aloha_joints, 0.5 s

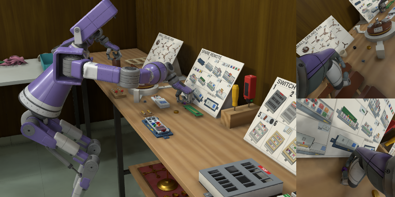R joints 118 30 -90 81 48 -77 81, 674 -148 1, 0 0 -100, 92 -40 0, 8, tips 18 30 107, 18 61 108, 7 44 74, -10 40 66. L joints 146 129 -85 133 96 -78 -1, 291 438 128, 0 0 -100, -100 9 0, 7, tips 17 -31 106, 18 -63 108, 6 -43 74, -10 -41 66. Torso joints 293. Base. Camera 328 -1963 696, 7 94 -34, 100 -9 -3
[2.554, 2.249, -1.486, 2.314, 1.670, -1.358, -0.017, 0.07, 0.017, -0.031, 0.106, 0.018, -0.063, 0.108, 0.006, -0.043, 0.074, -0.010, -0.041, 0.066, 2.054, 0.531, -1.579, 1.419, 0.838, -1.342, 1.407, 0.08, 0.018, 0.030, 0.107, 0.018, 0.061, 0.108, 0.007, 0.044, 0.074, -0.010, 0.040, 0.066, 0.293, 0.000, 0.000, 0.000]

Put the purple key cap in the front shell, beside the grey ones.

[2.554, 2.249, -1.486, 2.314, 1.670, -1.358, -0.017, 0.07, 0.017, -0.031, 0.107, 0.017, -0.063, 0.108, 0.006, -0.043, 0.075, -0.010, -0.041, 0.066, 2.054, 0.531, -1.579, 1.419, 0.838, -1.342, 1.407, 0.00, 0.018, 0.036, 0.107, 0.019, 0.052, 0.108, 0.007, 0.044, 0.074, -0.010, 0.040, 0.066, 0.293, 0.000, 0.000, 0.000]
